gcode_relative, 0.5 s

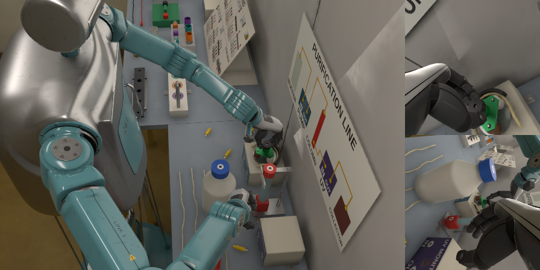R 428 -202 179, 47 -4 -88, 8 100 0, 35, tips 15 22 124, 21 72 125, 4 71 125. L 527 67 145, 0 -1 -100, -97 -23 0, 22, tips 15 -28 124, 21 -66 125, 4 -65 125. Base. Camera 252 -710 1146, 6 64 -77, 100 -8 1

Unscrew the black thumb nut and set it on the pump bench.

T2 G91 G1 X1.1 Y0.2 Z0.0 A0.4 B0.2 C44.7 S7.2
T2 M100 (thumb) 0.5 -1.2 -0.7
T2 M100 (index) 0.6 -0.8 -0.7
